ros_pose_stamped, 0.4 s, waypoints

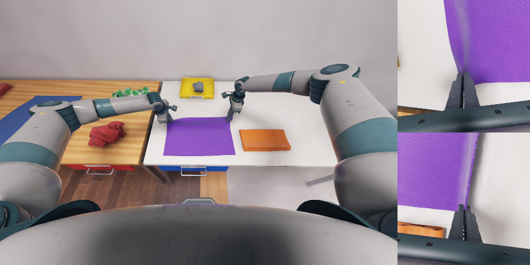R 678 -196 871, -6 12 -99, 100 0 -6, 3. L 670 187 864, 29 -10 -95, -96 -2 -29, 4. Base. Head 0 57. Camera 127 0 1567, 54 0 -84, 0 -100 0
right_pose: {position: {x: 0.6784, y: -0.1958, z: 0.8712}, orientation: {x: -0.707, y: -0.704, z: -0.021, w: 0.063}}
right_gripper: {position: 0.0029}
left_pose: {position: {x: 0.6704, y: 0.1872, z: 0.8644}, orientation: {x: -0.702, y: 0.695, z: -0.140, w: 0.067}}
left_gripper: {position: 0.0037}
base: {forward: 0.0000, left: 0.0000, turn_left: 0.000}
head: {pan: 0.001, tilt: 1.000}

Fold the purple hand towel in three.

right_pose: {position: {x: 0.7183, y: -0.1960, z: 0.8342}, orientation: {x: -0.703, y: -0.706, z: 0.002, w: 0.087}}
right_gripper: {position: 0.0002}
left_pose: {position: {x: 0.7012, y: 0.1876, z: 0.8387}, orientation: {x: -0.696, y: 0.687, z: -0.180, w: 0.108}}
left_gripper: {position: 0.0000}
base: {forward: -0.0002, left: -0.0001, turn_left: 0.000}
head: {pan: -0.001, tilt: 0.999}
